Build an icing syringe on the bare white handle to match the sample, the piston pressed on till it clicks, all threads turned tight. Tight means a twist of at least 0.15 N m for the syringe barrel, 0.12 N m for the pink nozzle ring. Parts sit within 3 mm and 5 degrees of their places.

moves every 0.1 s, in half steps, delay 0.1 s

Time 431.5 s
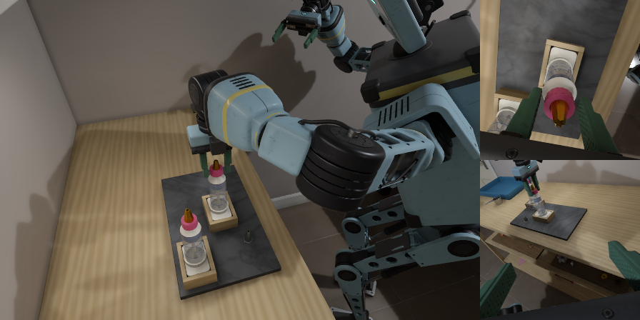C539 R542586510448544427419502559110e618621570 L487626390500600500589500546043e535569329

L500500500500390502500
L500498502500390502500e502492502
L500498502500390500500
L500500500500390500500
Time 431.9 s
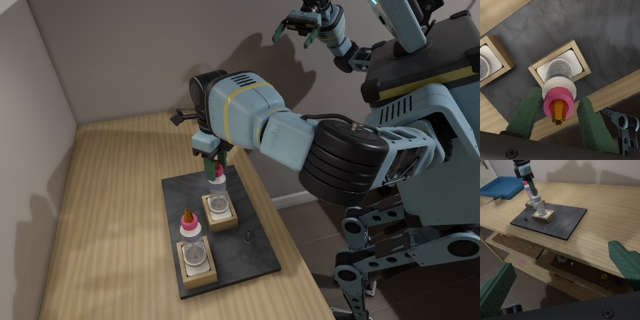C539 R542586510448544427419502559110e618621570 L487626391500600500536500593043e536567330

L500500500500392500500
L500500500500392500500e502494502
L500500500500390500500
L500500500500390500500
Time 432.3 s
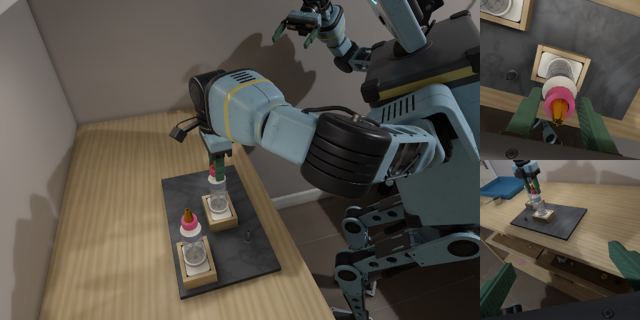C539 R542586510448544427419502559110e618621570 L487626390500600500448500585043e536564331

L500498500500392500500
L500498500500392500500e504488503
L500498500500408500477
L500500500500448500500
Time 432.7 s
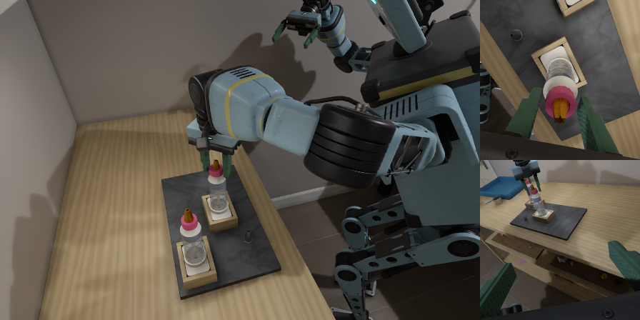C539 R542586510448544427419502559110e618621570 L487626390500600500403500525042e537561332

L500500500
hold
L500502500500520500500
L500502500500564500500
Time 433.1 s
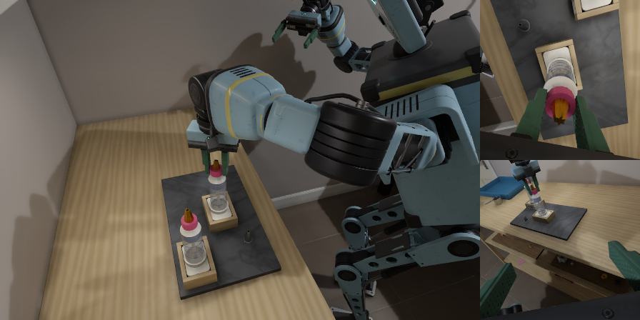C539 R542586510448544427419502559110e618621570 L487626390500600500403500524031e537560332

L500504500500600500500
L500504500500616500500e495518493
L500504500500618500500
L500504500500618500500
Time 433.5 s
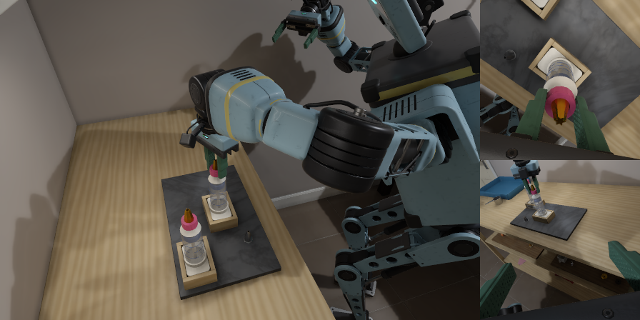C539 R542586510448544427419502559110e618621570 L487626391500600500441500580031e537562331

L500504500500618500500e495520493
L500504500500616500500
L498504498500616500500
L498504500500618498500
